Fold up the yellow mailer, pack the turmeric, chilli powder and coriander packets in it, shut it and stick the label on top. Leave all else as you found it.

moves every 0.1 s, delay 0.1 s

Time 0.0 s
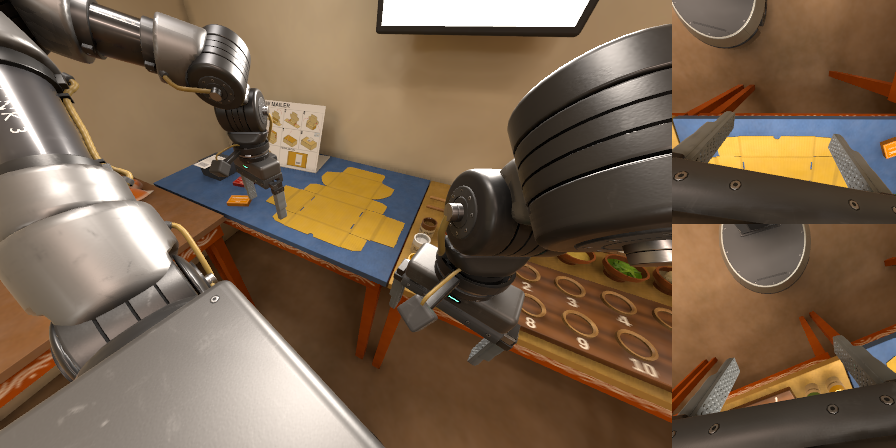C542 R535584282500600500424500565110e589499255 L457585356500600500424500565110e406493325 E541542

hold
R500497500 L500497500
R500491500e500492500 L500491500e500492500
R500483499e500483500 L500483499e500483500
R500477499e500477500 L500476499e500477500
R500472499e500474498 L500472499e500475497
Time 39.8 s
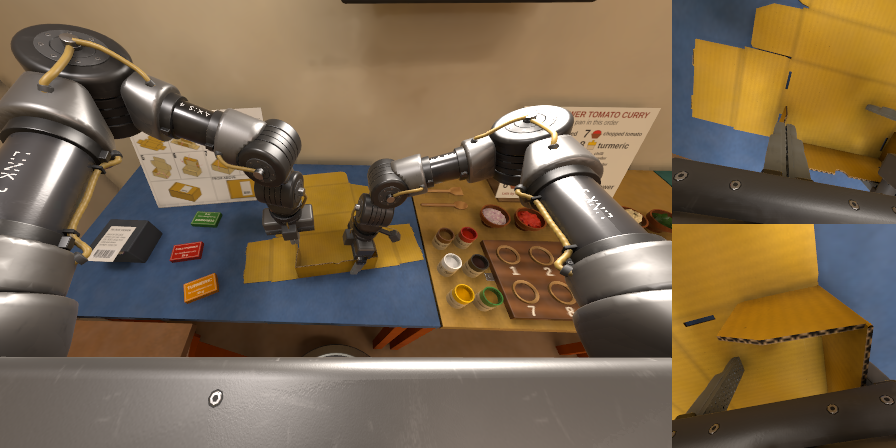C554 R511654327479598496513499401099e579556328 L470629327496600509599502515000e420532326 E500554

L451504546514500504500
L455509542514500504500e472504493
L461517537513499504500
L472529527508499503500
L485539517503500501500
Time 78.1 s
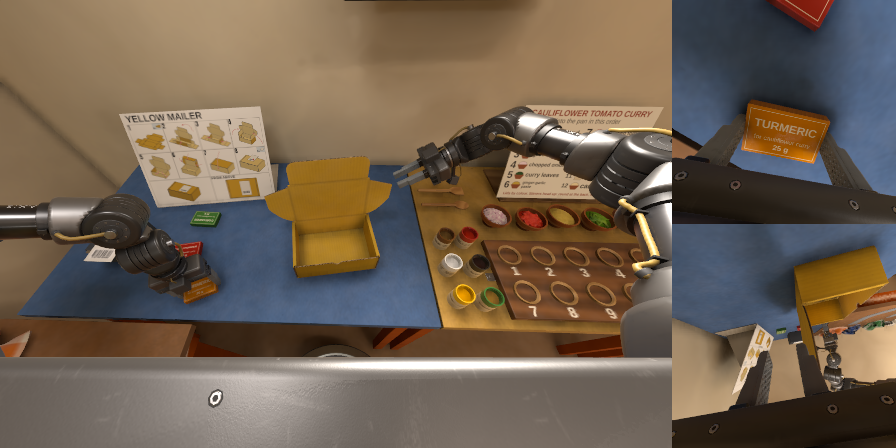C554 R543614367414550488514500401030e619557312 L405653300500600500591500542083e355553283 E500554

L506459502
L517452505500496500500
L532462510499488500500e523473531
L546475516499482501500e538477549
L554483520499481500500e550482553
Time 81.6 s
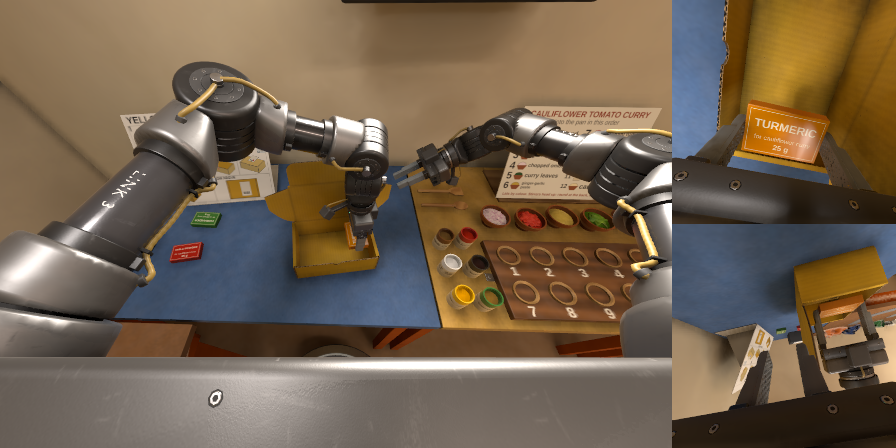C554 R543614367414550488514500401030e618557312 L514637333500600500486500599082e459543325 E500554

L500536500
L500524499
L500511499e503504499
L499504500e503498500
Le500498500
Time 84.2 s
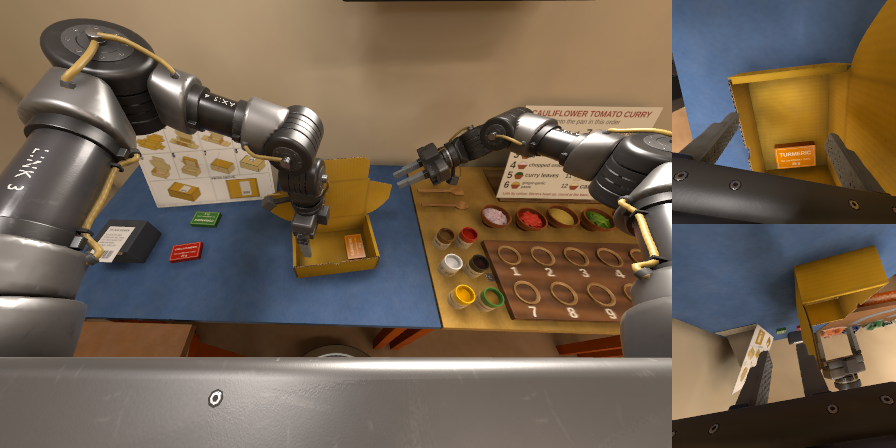C554 R543614367414550488514500401030e619557312 L482626325501600500524499597100e429531326 E500554

L439499487500520501500e443493487
L438502491499520501500e442495483
L438505495499520500500e441501479
L438509500500521500500e442507476
L439512504500522500500e444510473
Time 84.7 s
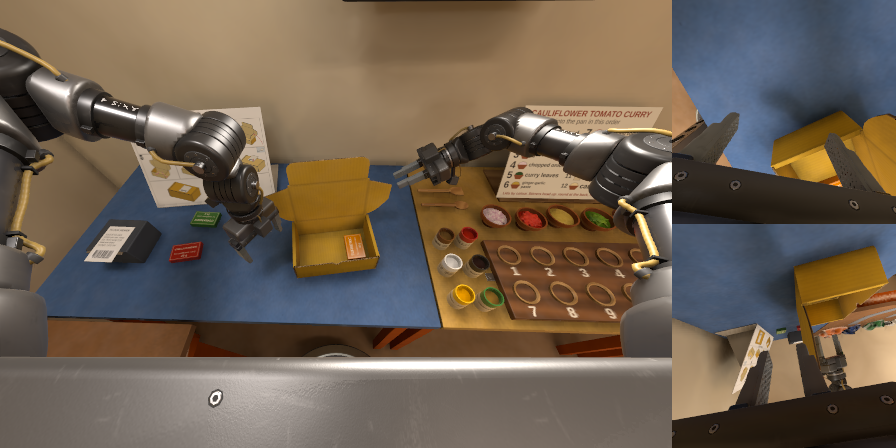C554 R543614367414550488514500401030e618557312 L450627321501600500557499582100e399530318 E500554

L440514507500521501500e451511472
L440514508500520501500e455511470
L441514508500520500500e458510468
L440515507500521500500
L439515508500521501500e463516466
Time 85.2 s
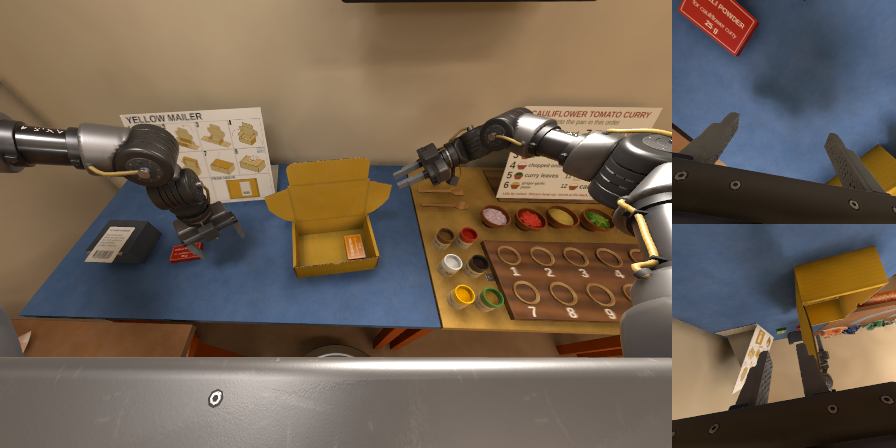C554 R543614367414550488514500401030e618557312 L419634324501600500583500556100e373535302 E500554

L439514508500521501500e469518468
L440514508500521500500
L440514508501521500500
L453511506501516500500e485514479
L476505503501508501500
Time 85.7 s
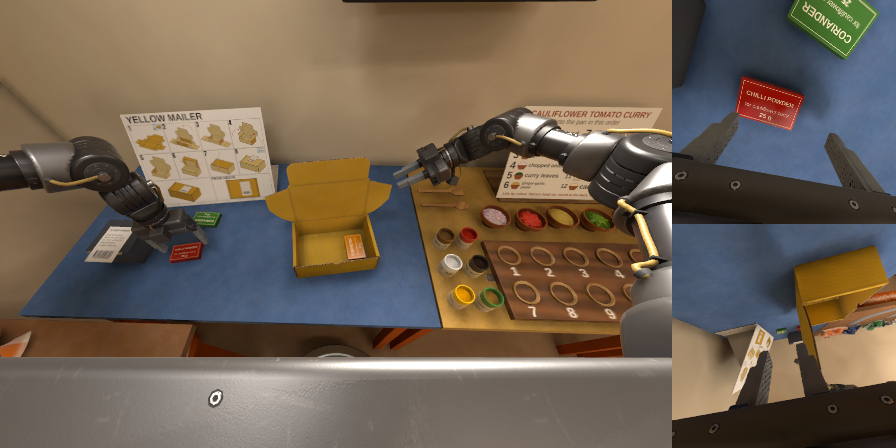C554 R543614367414550488514500401030e619557312 L388642328501600500597499522100e357542286 E500554

hold
hold
hold
L500514502500500500508
L499528503500501500500
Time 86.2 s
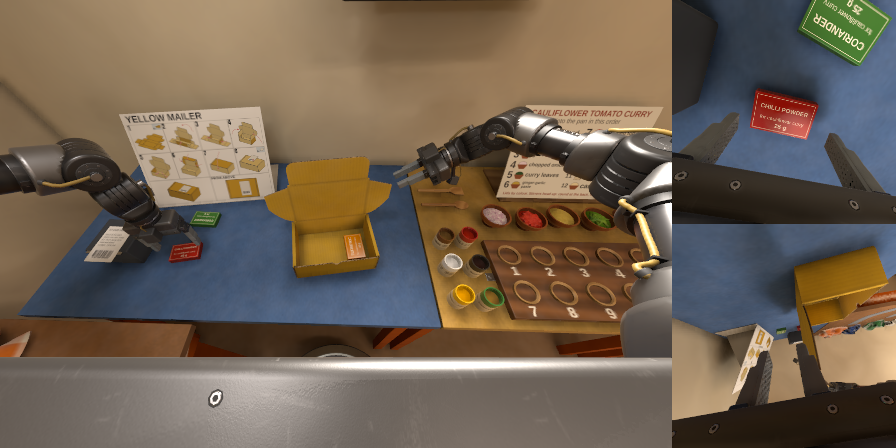C554 R543614367414550488514500401030e618557312 L385642328500600500598500518100e355544283 E500554

L498531501
L499523501
L500512500
L501504499
hold
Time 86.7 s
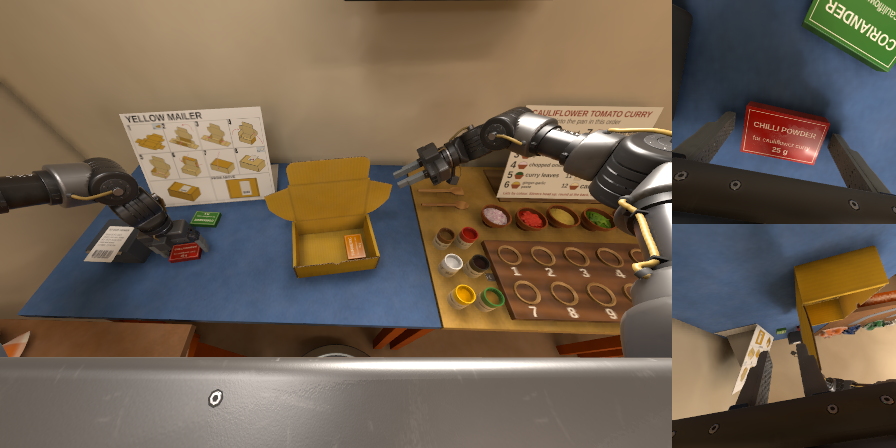C554 R543614367414550488514500401030e619557312 L384654329500600500598500517108e357550286 E500554

hold
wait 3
L500499500
L499499500
hold
hold
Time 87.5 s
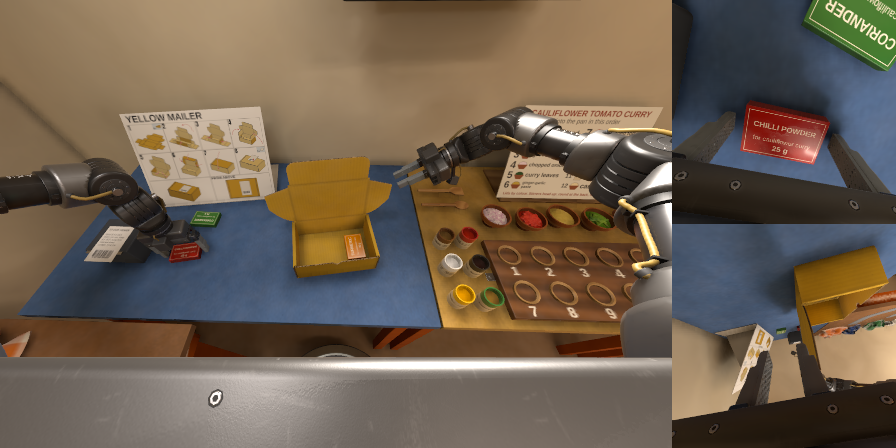C554 R543614367414550488514500401030e619557312 L384654329500600500598500518108e357550286 E500554

hold
L500500499500500500467
hold
hold
hold
hold
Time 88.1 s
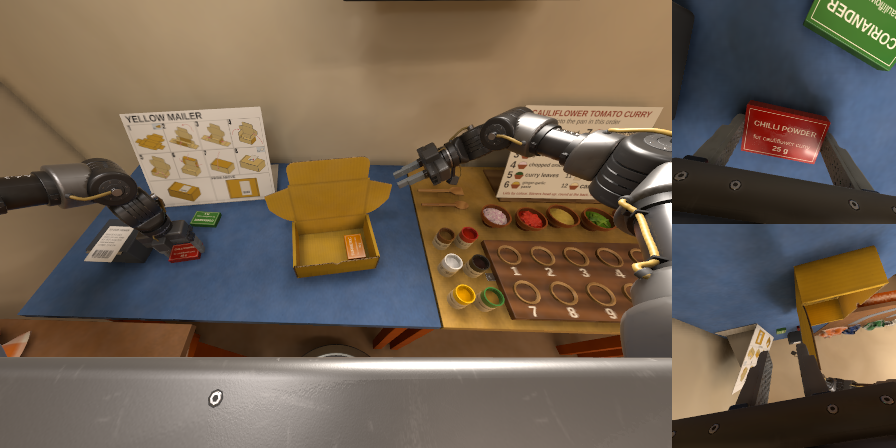C554 R543614367414550488514500401030e619557312 L384654329500600500598500518083e357550286 E500554

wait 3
L501497500500500500490
L501493500
L502479500
L506459500
L517452498500495500500
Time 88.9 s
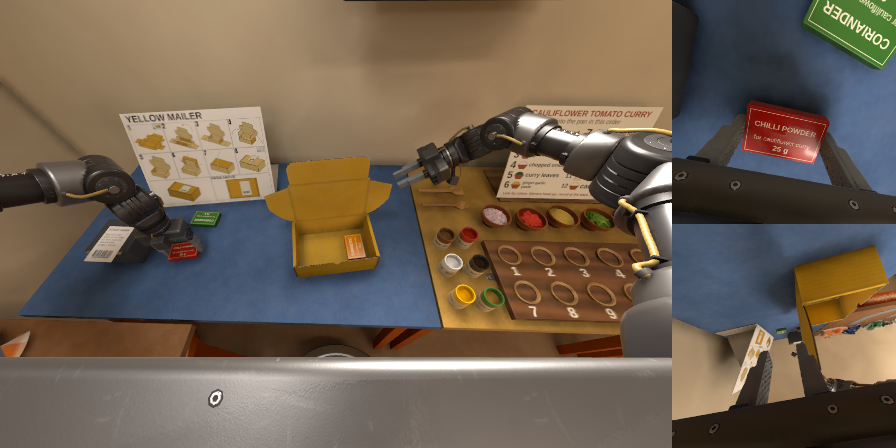C554 R543614367414550488514500401030e619557312 L385650329500600500598500518082e356549285 E500554

L533463495499487500500e506480508
L547478493499480500500e515486520
L556486492499477500500
L561489492500476500500
L562489491500477500500
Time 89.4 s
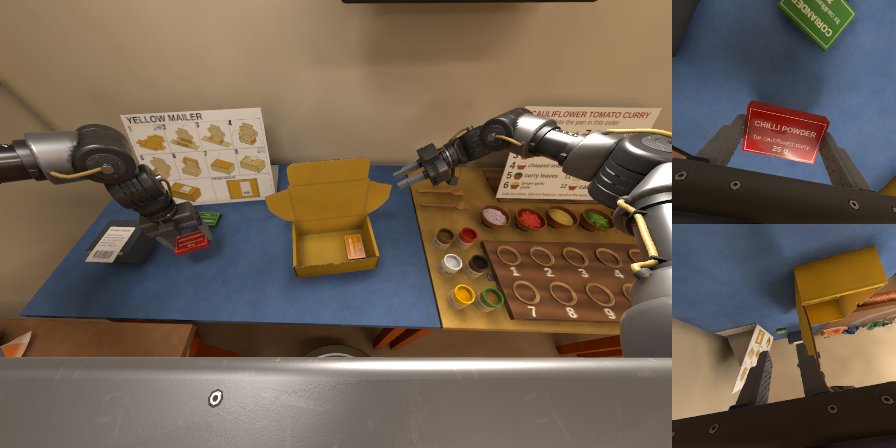C554 R543615367414550488514500401030e618557312 L403634327500600500591500541082e361541290 E500554

L563489490499476499500e539492537
L563489491499476499500e545482537
L563489492500475500500e551480537
L562490492500474500500e554485534
L562491493500473499500e556492530
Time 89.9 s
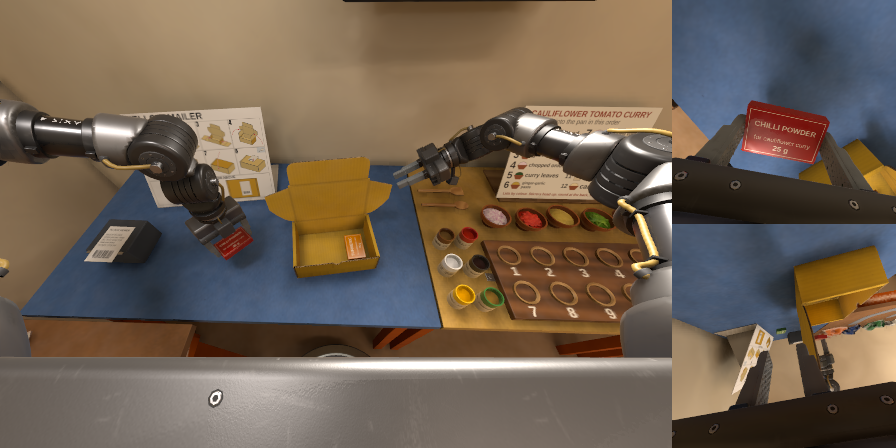C554 R543614367414550488514500401030e619557312 L435628322500600500566500575082e382534309 E500554

L562494497500474499500e557496527
L563497503500475499500e560499523
L563501509499478500500
L562504513500479500500
L562506516500478499500e560504511
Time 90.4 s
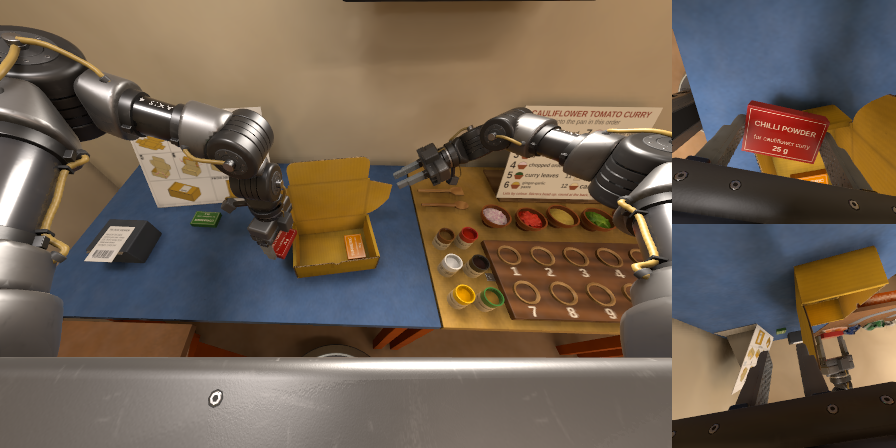C554 R543614367414550488514500401030e619557312 L467626323499600500527500596082e412532323 E500554

L560507517501477499500e561499506
L560507518501476499500e561502502
L548505514501481500500
L525503508
hold
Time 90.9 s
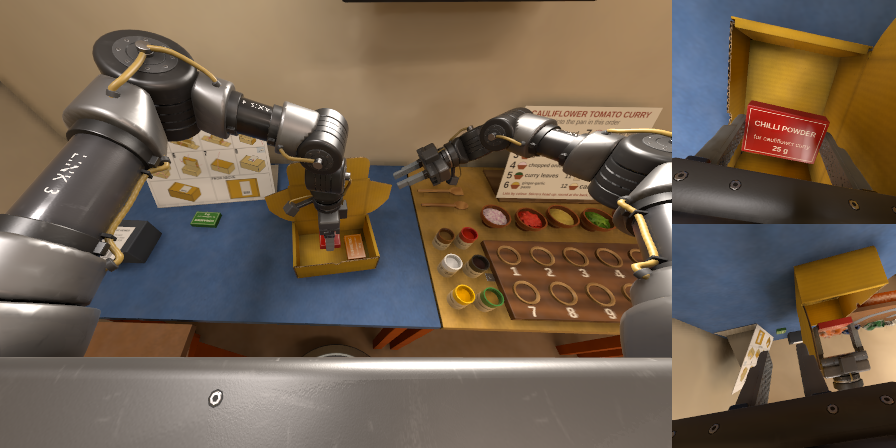C554 R543614367414550488514500401030e618557312 L497630331499600500488500599082e442534326 E500554

L497500501500500499500
hold
L500503500
L501519500
L501536500
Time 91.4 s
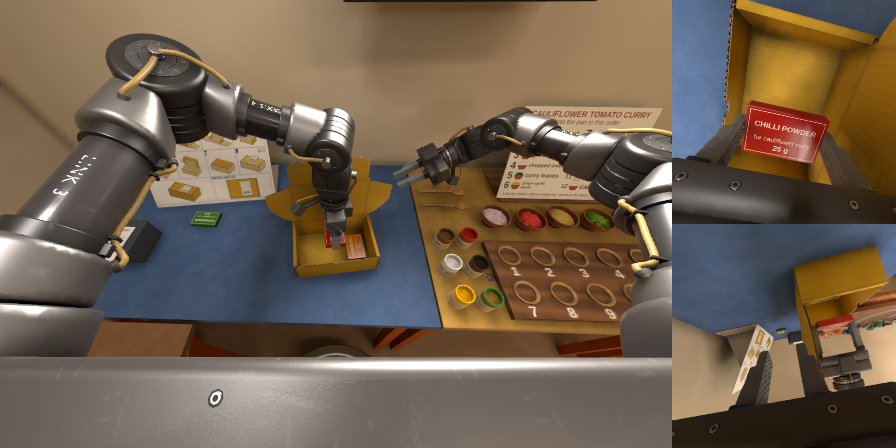C554 R543614367414550488514500401030e619557312 L498630332500600500486500599082e443535326 E500554

L499546500
L499546500
L499537499
L500523499
L500511500e504505500
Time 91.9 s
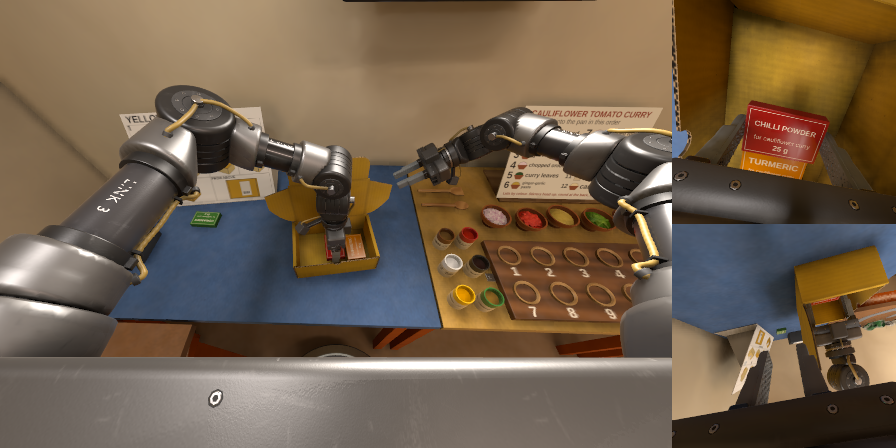C554 R543614367414550488514500401030e619557312 L498650331500600499486501599082e446551327 E500554

hold
hold
hold
hold
L500500500500500500518
hold
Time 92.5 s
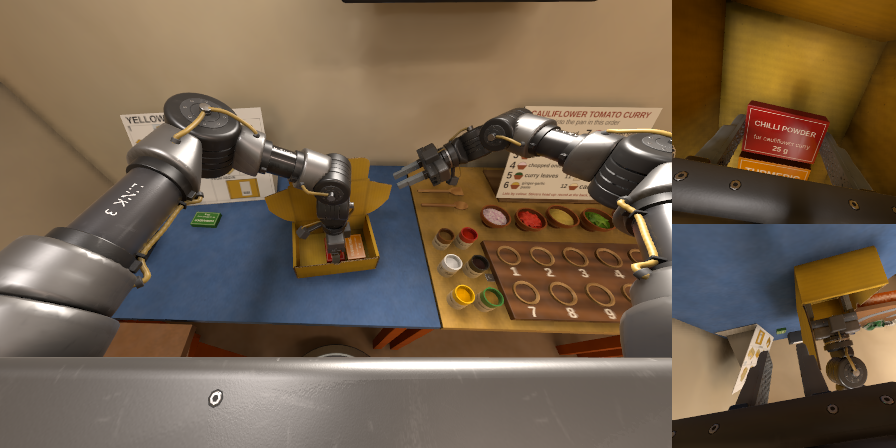C554 R543614367414550488514500401030e618557312 L498654331500600500486500599082e446552327 E500554

hold
hold
hold
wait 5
L500498500
L500494500
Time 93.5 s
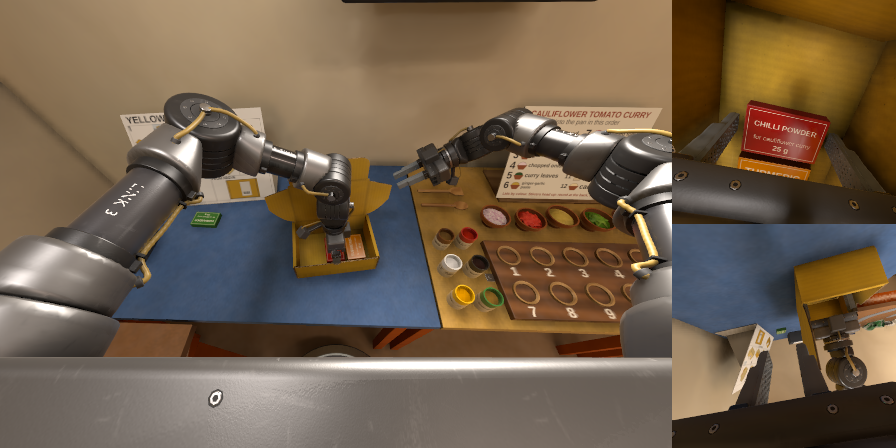C554 R543614367414550488514500401030e618557312 L498654331500600500486500599100e447552327 E500554

L500479500
L500458499
L495445498500501500500
L486444496500505500500
L471458492500511500500e468463497
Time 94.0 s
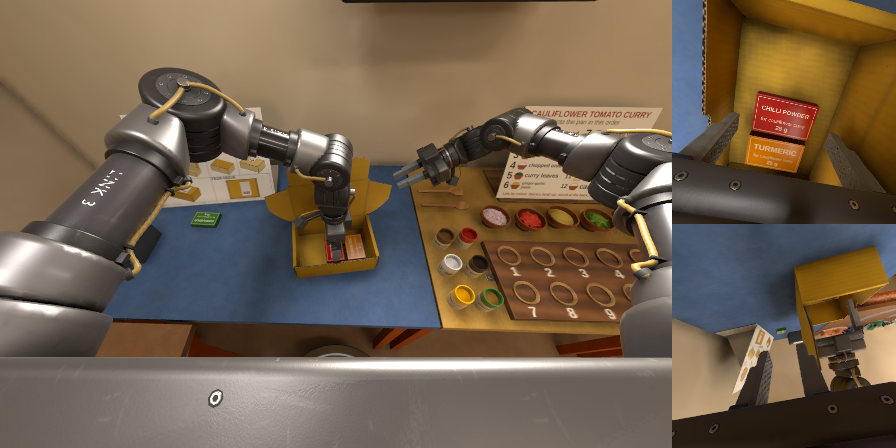C554 R543615367414550488514500401030e618557312 L498639331500600500487500599100e443542327 E500554

L453476487500520500500e456473496
L442490483499525500500e445485495
L437494482499526500500e442488491
L438496486500524501500
L438497492500523501500
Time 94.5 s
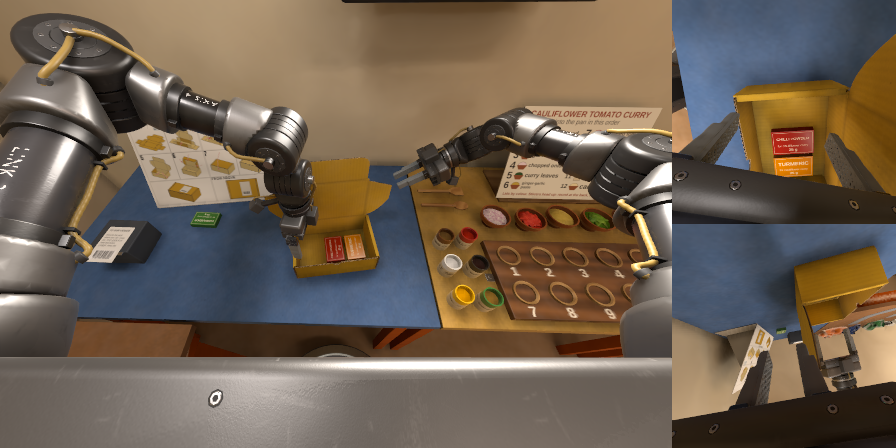C554 R543614367414550488514500401030e619557312 L475626325501600500520500598100e420529324 E500554

L438500502499525501500
L439503513499530500500
R499500500 L441505522499532500500e451501478
L444506528500530500500e460501479
L447506531501527501500
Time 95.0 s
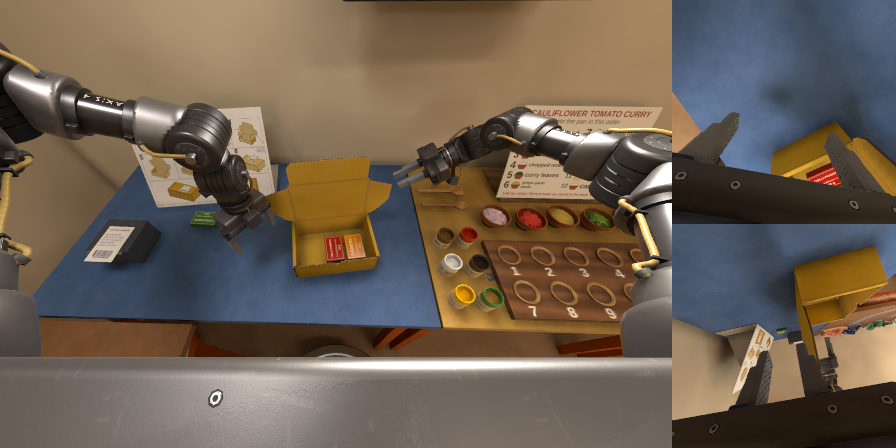C554 R543614367414550488514500401030e619557312 L444626327501600500564500577100e392528314 E500554

L447507532501526501500
L446507533500526500500
L446507533500526500500e481508488
L446506533501526500500e485511491
L446506533501526501500e490513495
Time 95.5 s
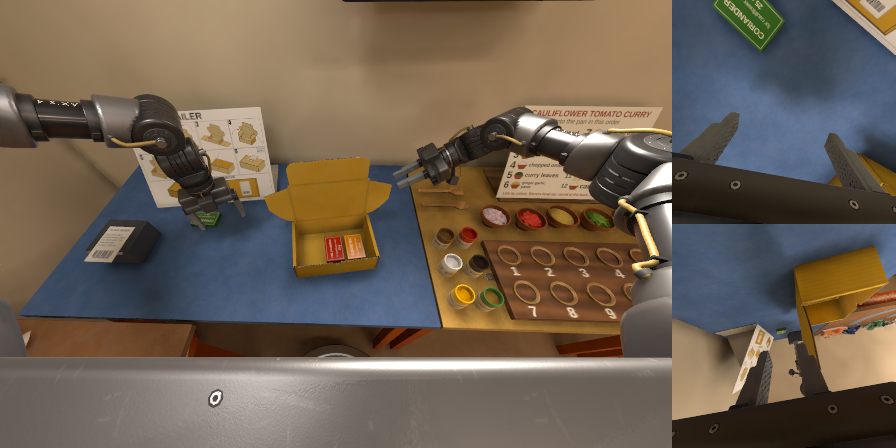C554 R543614367414550488514500401030e619557312 L416630344501600499592500540100e378531306 E500554

L447507532501526501500e496512499
L447507533501527501500e499516502
L459505526501521500500e502514504
L478502514500511500500
hold
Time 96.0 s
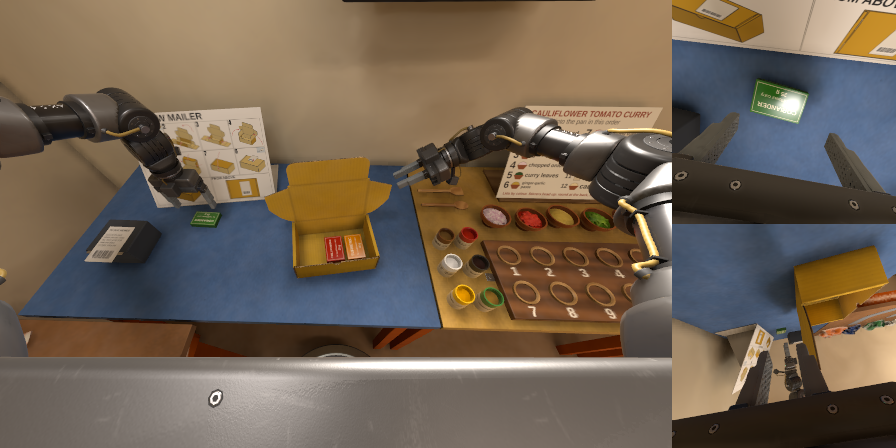C554 R543614367414550488514500401030e619557312 L389633359501600500600499497100e375538305 E500554

hold
hold
hold
L500501500
L500502500
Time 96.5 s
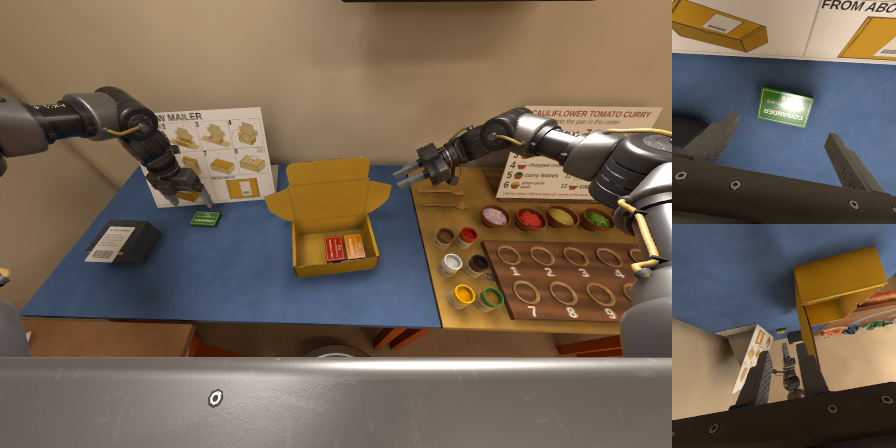C554 R543614367414550488514500401030e619557312 L388633360500600500600500494100e376539306 E500554

hold
hold
hold
hold
L500516500500500500508
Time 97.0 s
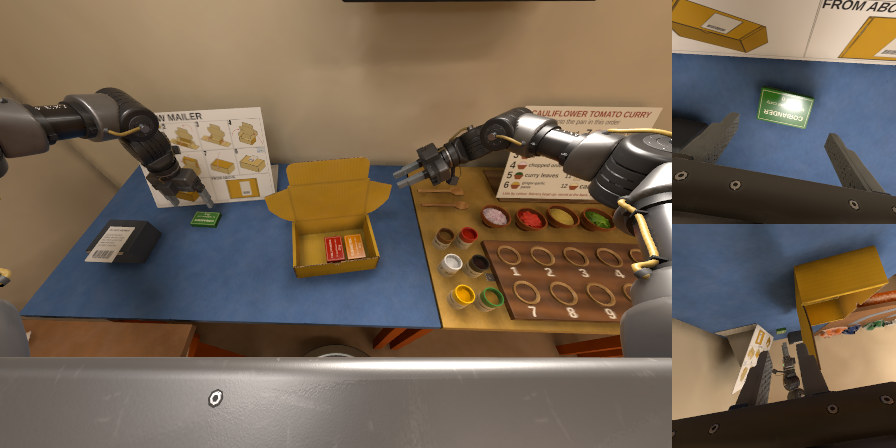C554 R543614367414550488514500401030e619557312 L388634360500600500600500494100e376539306 E500554

L500532500
L500541500
L500538502501499500500
L500532501
L500522500
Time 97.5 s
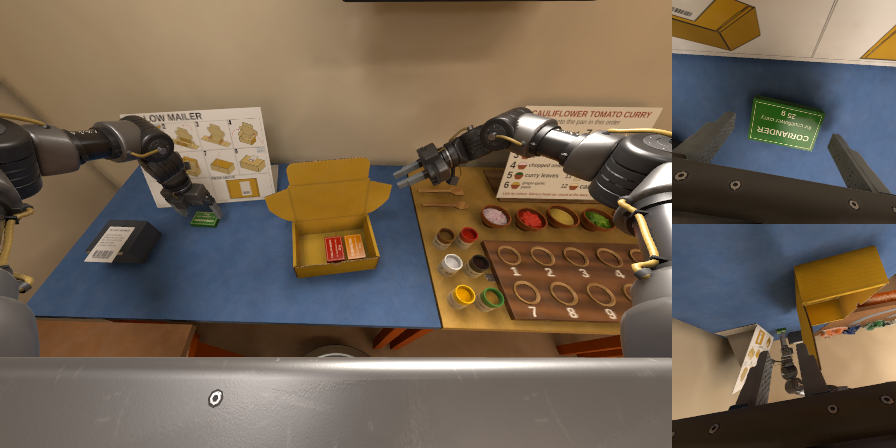C554 R543614367414550488514500401030e619557311 L388650360500600500600500494108e378548308 E500554

L500511500
hold
L500500500
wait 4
L500498500
hold
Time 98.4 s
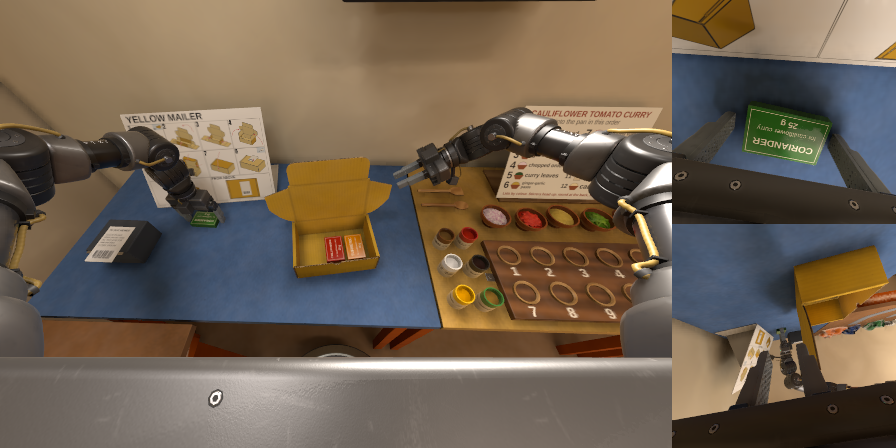C554 R543614367414550488514500401030e619557312 L388654361500600500600500495108e379552309 E500554

hold
hold
L500500500500500500467
hold
hold
